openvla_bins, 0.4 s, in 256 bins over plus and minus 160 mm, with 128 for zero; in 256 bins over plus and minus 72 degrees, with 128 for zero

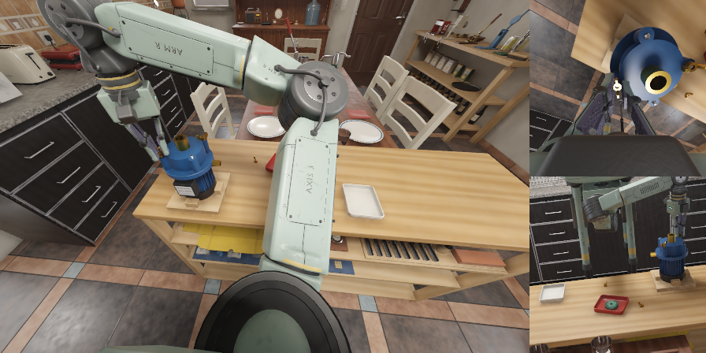R -264 -68 440, 1 68 73, 92 -29 26, 11. Base. Head 5 47. Camera 490, 0 -68 -73

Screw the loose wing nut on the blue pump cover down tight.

128 128 128 128 161 163 1 128 128 128 128 128
